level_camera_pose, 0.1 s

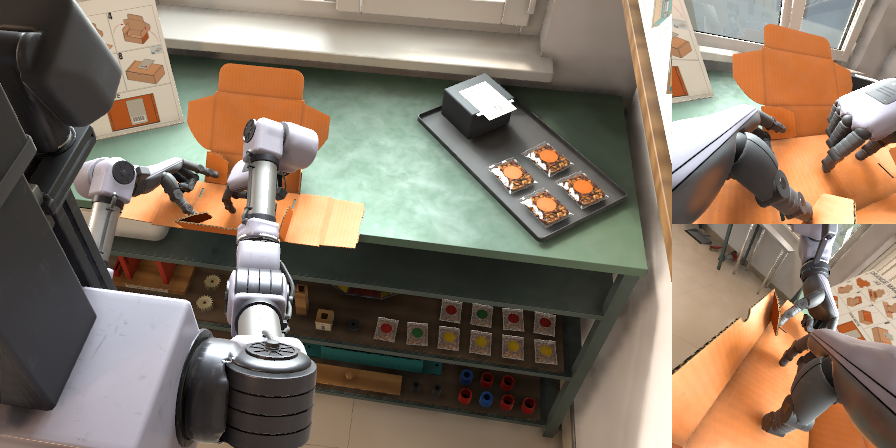R -196 1048 949, 0 100 7, -97 -1 23, 46, tips 14 3 124, 24 85 125, 5 44 72, -11 40 64, -27 38 58. L -299 1037 977, 70 70 -14, -20 0 -98, 69, tips 16 10 123, 26 -105 124, 5 -43 74, -11 -40 66, -27 -38 59. Base. Camera 1866, -1 76 65, 100 2 0
R451762487500600507403499523046t500500500i500500500m500500500r500500500l500500500 L425759494570570486480500402069t500500500i500500500m500500500r500500500l500500500 B500500500

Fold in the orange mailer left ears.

R451767485500600506403499523044t501503500i500501501r500500499 L429760493569571486480500402070t500502499i500501500
